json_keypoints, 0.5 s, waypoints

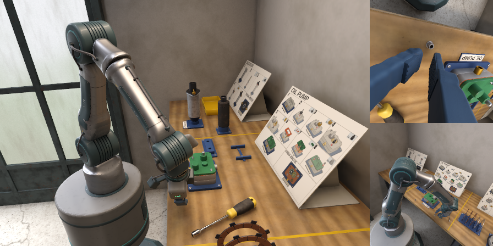R 305 -250 48, 9 39 -91, 19 89 41, 16. Base. Camera 236 -830 569, 15 90 -42, 98 -20 -7
{"arm": {"points": [293.9, -297.2, 158.1, 301.7, -265.8, 41.2, 308.3, -233.9, 55.7]}, "base": [0.0, 0.0, 0.000]}

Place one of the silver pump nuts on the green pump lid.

{"arm": {"points": [315.7, -280.8, 137.9, 310.0, -249.3, 21.0, 303.0, -218.0, 35.0]}, "base": [0.0, -0.1, 0.000]}
